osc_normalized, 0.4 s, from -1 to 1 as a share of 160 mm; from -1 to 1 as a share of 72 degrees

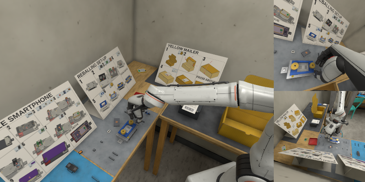R 481 366 65, -1 0 -100, 99 17 -1, 25, tips 22 42 177, 33 89 177, 9 88 177, -14 57 93, -30 55 84. Camera -94 544 752, 74 -23 -63, -28 -96 2

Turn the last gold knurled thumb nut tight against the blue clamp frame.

[0.011, 0.246, 0.003, 0.000, 0.000, 0.000, 0.60, 0.000, 0.000, 0.000, 0.001, 0.027, 0.007, 0.000, 0.000, 0.000, 0.000, 0.000, 0.000, 0.000, 0.000, 0.000]
